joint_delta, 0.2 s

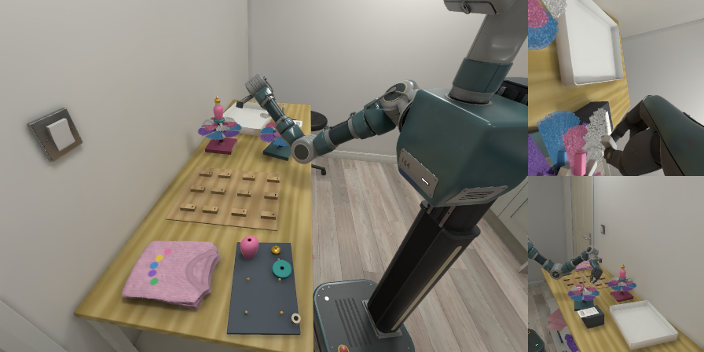R joints 40 25 38 82 -57 -98 -1, 360 -650 194, -58 -12 -81, 16 -99 2, 1, tips 15 35 124, 16 56 125, 6 45 63, -10 43 56, -22 42 51. Torso joints 706. Base. Camera 526 435 634, -10 -79 -60, -99 11 2

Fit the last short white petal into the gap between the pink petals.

R494495501509499497499499t501504499i500496499m500499502r500499501l501499502 B500500500
